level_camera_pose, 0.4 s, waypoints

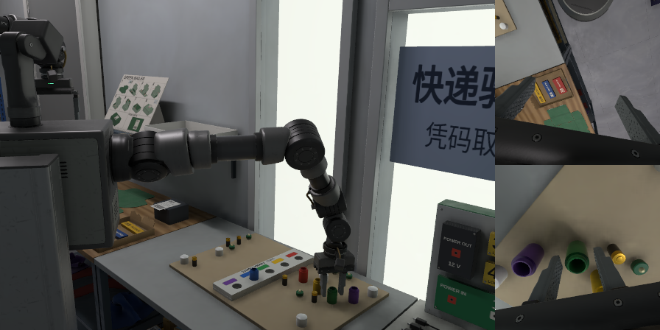R 258 688 1152, 0 100 0, -98 0 -19, 44. L -597 197 1340, 0 100 0, -98 0 -19, 110. Base. Camera 737, 0 25 97, 100 0 0
R564672538500600500402500481044 L351549585500600500402500481110 B500500500

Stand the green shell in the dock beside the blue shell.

R564673538500600500402500481044
